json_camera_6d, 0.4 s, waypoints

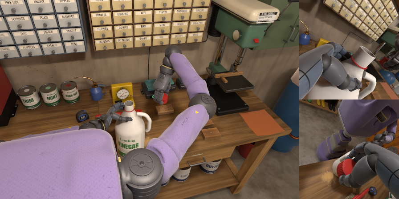R 60 -8 917, 3 68 73, -59 60 -54, 38, tips 17 13 105, 26 66 107, 7 66 107. L -99 62 905, 92 6 38, 26 64 -73, 61, tips 17 -3 106, 26 -80 107, 7 -80 107. Camera 918, 4 -76 -64
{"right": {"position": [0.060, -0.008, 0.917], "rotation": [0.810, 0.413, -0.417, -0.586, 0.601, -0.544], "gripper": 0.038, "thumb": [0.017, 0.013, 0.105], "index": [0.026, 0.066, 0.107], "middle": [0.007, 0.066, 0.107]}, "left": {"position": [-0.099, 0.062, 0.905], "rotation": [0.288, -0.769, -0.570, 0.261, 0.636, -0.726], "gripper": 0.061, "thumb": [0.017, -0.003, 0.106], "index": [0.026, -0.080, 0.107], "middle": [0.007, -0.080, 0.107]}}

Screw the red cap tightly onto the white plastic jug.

{"right": {"position": [0.009, -0.034, 0.869], "rotation": [0.978, 0.160, -0.131, -0.207, 0.733, -0.648], "gripper": 0.024, "thumb": [0.017, 0.026, 0.103], "index": [0.026, 0.057, 0.105], "middle": [0.007, 0.061, 0.106]}, "left": {"position": [-0.099, 0.063, 0.906], "rotation": [0.289, -0.773, -0.565, 0.261, 0.631, -0.730], "gripper": 0.046, "thumb": [0.016, -0.030, 0.103], "index": [0.026, -0.060, 0.105], "middle": [0.008, -0.070, 0.106]}}
